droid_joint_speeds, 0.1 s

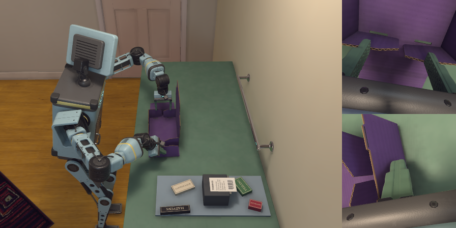R joints 111 62 -107 124 61 -49 78, 486 -221 56, 54 30 -78, 2 -94 -35, 0. L joints 116 35 -101 99 102 -80 -27, 475 147 86, 0 -8 -100, -100 -2 0, 82. Torso joints 495. Base. Camera 543 -1541 1435, -1 77 -64, 100 0 -1

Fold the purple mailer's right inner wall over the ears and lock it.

[0.41, -0.24, -0.14, 0.06, 0.13, -0.13, 0.27, 1.00, 0.05, 0.01, 0.02, 0.03, 0.01, -0.02, 0.02, 0.24, -0.011, 0.000, 0.000, 0.00]
